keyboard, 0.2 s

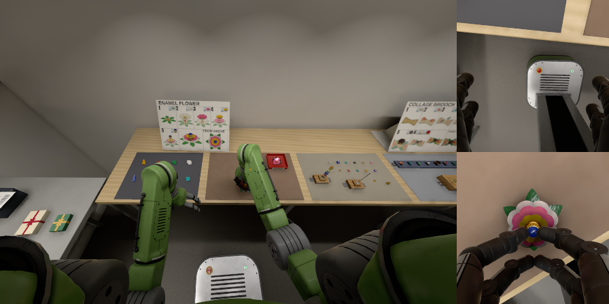R 79 703 359, 0 100 1, 79 1 -61, 8, tips 18 -11 146, 18 13 146, -18 8 144, -18 -5 144. L -201 642 224, 0 100 0, 100 0 6, 126, tips 18 74 147, 18 -74 147, -18 -74 147, -18 74 147. Base. Camera 745, 0 78 63, 100 0 0

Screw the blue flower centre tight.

R> a4 w6 e25 x8
